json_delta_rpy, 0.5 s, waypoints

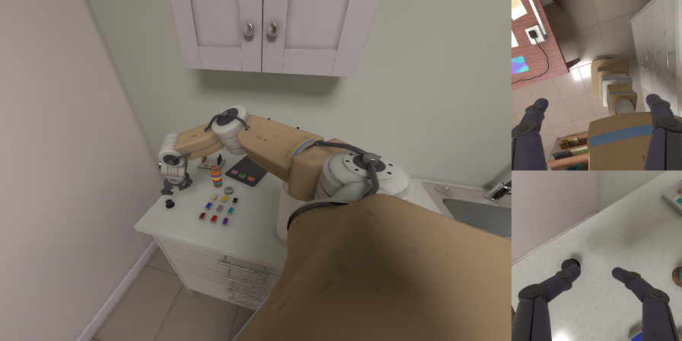R 608 -388 77, 49 -21 -85, -39 -92 0, 41, tips 0 -30 146, 0 28 147. L 304 166 456, 0 0 -100, 0 -100 0, 126, tips 0 75 146, 0 -74 147. Base. Head -61 38. Camera 59 -76 611, 38 -68 -62, -87 -49 0

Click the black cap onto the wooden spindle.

{"right": {"position": {"x": 31.5, "y": 41.4, "z": -26.3}, "rotation": {"roll": 0.2, "pitch": -0.1, "yaw": 9.5}, "thumb": {"thumb_x": 0.0, "thumb_y": -0.1, "thumb_z": 0.1}, "index": {"index_x": 0.0, "index_y": 0.4, "index_z": 0.1}}, "left": {"position": {"x": 0.3, "y": 0.8, "z": -0.1}, "rotation": {"roll": -0.1, "pitch": 0.0, "yaw": 0.0}}, "head": {"pan": 0.1, "tilt": 0.0}}
